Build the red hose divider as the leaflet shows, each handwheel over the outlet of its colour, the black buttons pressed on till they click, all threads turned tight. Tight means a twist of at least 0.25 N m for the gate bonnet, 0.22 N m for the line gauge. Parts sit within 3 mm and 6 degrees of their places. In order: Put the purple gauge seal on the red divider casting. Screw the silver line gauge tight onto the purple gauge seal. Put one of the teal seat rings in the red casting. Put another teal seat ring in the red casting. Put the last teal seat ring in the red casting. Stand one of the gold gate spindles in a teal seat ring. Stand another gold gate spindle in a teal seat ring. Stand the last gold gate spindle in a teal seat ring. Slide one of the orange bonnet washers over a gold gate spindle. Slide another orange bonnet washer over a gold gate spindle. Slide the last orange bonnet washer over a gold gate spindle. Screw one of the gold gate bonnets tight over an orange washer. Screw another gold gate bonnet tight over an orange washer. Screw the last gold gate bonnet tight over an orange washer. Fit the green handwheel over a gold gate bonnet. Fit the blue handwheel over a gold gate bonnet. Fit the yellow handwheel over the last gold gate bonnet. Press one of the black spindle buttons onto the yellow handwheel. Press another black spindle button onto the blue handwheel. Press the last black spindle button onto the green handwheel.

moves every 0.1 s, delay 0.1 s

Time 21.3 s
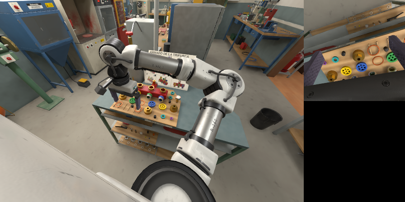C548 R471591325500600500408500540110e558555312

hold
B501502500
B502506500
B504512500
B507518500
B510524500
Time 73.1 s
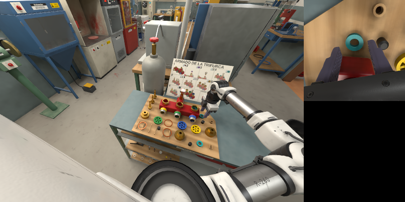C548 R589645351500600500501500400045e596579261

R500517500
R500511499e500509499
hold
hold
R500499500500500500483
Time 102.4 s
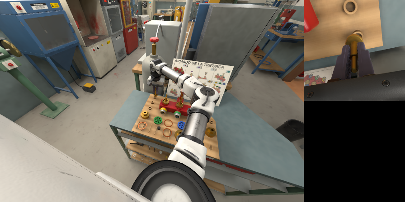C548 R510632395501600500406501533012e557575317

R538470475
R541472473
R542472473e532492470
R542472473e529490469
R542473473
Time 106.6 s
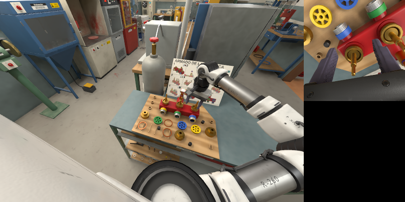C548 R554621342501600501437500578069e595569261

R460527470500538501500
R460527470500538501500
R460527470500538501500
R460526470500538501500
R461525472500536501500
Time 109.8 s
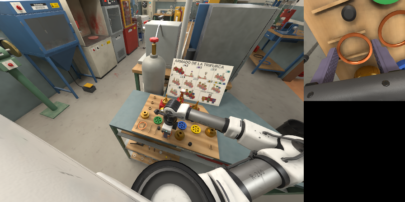C548 R524649320500600500540500592057e595577265

R508476515500485500500
R514471525500475500500
R519466532500467500500
R521465535500463500500
R521464537500462500500
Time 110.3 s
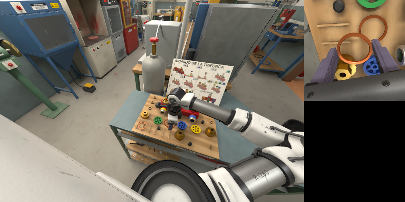C548 R531633332500600500495500600057e594570267

R521464537500461500500
R521464537500461500500e493494517
R521466537500461500500
R522472538500460500500
R522481539500459499500
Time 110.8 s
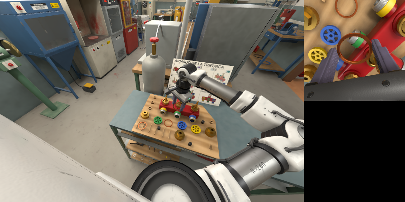C548 R541616350499600500437500578057e590567275

R519494533500465499500
R514508524500474500500
R508525512501485500500
R502536504
R500534500
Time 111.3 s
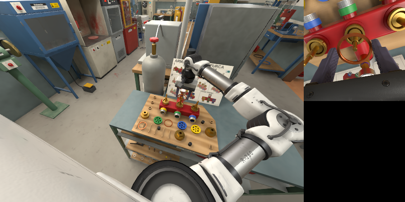C548 R548619363500600500409500540057e588572281

R500524500
R500512500
hold
hold
hold
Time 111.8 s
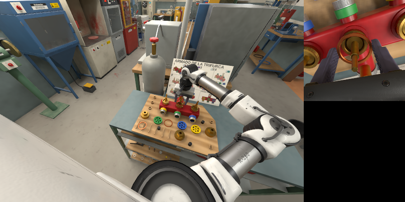C548 R548628363500600500409500541057e588575281

R499504499
R499509499
R500511499
R500511500
R500511500
R500511500500500500510
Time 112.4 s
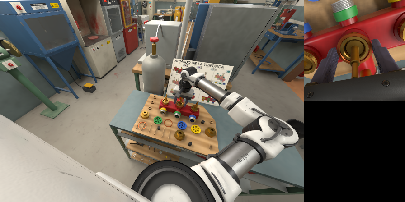C548 R548633362500600500409500541057e589578281

R500508499
hold
hold
R500500501
hold
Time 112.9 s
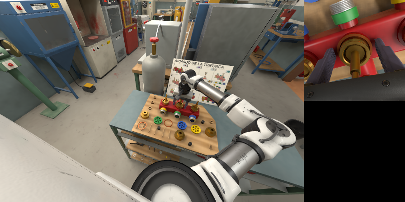C548 R548635362500600500409500541067e589579281

hold
hold
R500491500
R498483499500501500503
R491481495500505499500
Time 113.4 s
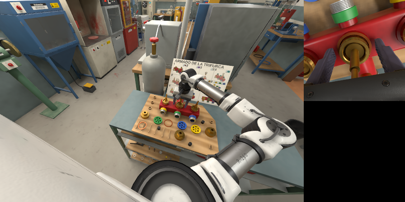C548 R548632362500600500409500541067e589577281

R482484491500510499500
R472490486500514499500
R465497483500518498500
R462501481500519498500
R462503481500519498500
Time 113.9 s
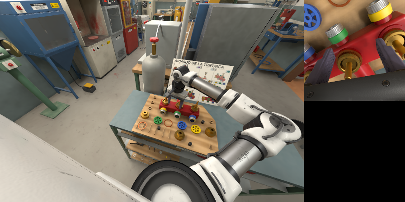C548 R533628355503600500423502563070e587573283

R462505481500520499500
R462507482500520499500e492500514
R462508482500520498500e490501517
R463509481500520498500e488501519
R463510481501520498500e488500519
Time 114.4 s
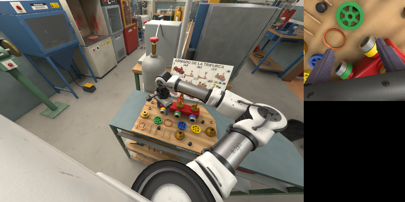C548 R513631345506600499450504586070e582572291

R463510481501519498500
R462510481501519498500
R462510481501520498500
R463511482501520498500
R465513483502518498500
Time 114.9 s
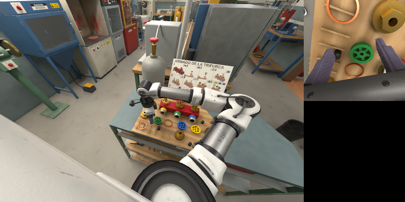C548 R494638335510600498483503598070e572572304

R472514486501514499500
R481511491501510500500
R491506495500505500500
R497502498
hold
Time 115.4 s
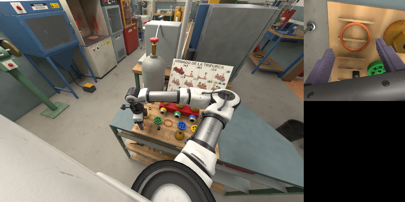C548 R485642331511599498498502600070e566574310

hold
R499500501500506499500
R498500501500511497500
R497501502500515496500
R497501502501517496500
R497501502501517496500
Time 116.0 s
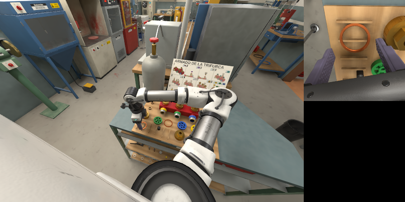C548 R484642331514599496515502599070e563573313

R497502502501517496500
R499508501501515496500
R501514500501511496500
R502517499501506498500
R503516499
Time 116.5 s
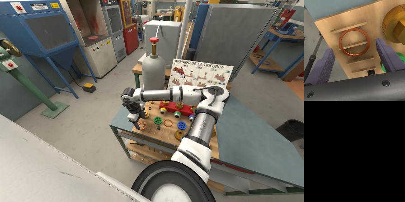C548 R484647332520598493540498592070e559574315

R502510499
R501504500
hold
R500500500500500500483
hold
R500500500
hold
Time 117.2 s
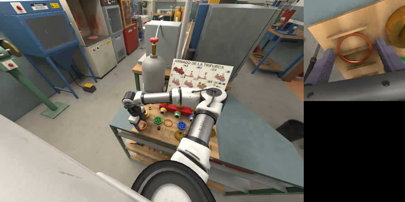C548 R484650332520598493540498592070e559575315

hold
hold
hold
hold
R501492501499499500500
R504482504499496501500
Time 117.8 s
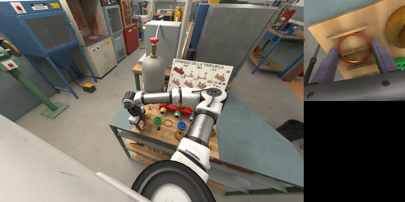C548 R484649332520598493540499592055e560575315

R512470512498487503500
R520464520497478504500e520487483
R528463527496470505500e524490479
R532467531496464506500e524495478
R535469534496461507500
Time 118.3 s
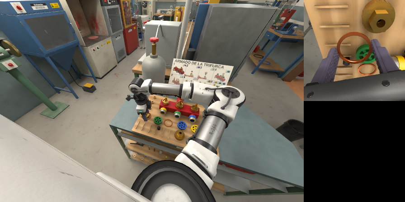C548 R495632342514599495498505600055e569569306

R535470534497461506500
R535469534498461506500
R535469534498460506500
R536473535499459505500
R536478535500459505500
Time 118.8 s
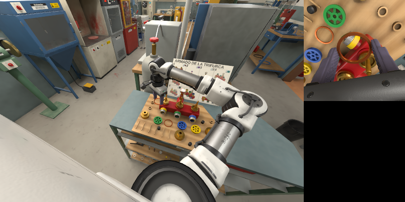C548 R514616360505600498433505574055e576568299

R531490530500465504500
R524503523500472503500
R513523513501483502500
R505536505501493501500
R501536501
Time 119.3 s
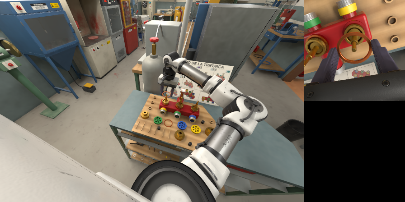C548 R524621371500600500409500541055e578574298

R500525500
R500513500
hold
hold
hold
R499505500
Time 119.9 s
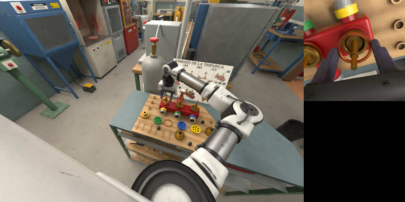C548 R524628371500600500409500541055e578577298

R499509499
R499511499
R500511500
R500512500
R500512500500500500511e500509501
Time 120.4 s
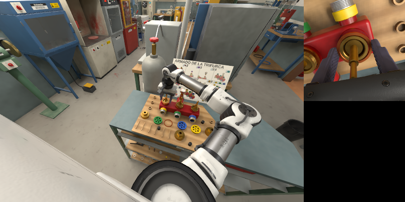C548 R524633371500600500409500541055e578580298

R500508500
hold
hold
hold
hold
R500493500
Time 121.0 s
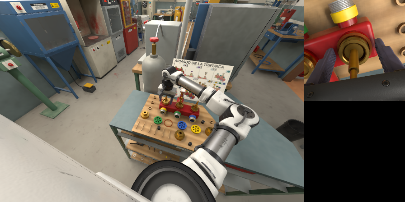C548 R524635371500600500409500541066e578581298

R500486499500501500503
R501482492500504500500
R502483483500507500500
R502490473500512500500
R502498465500516500500
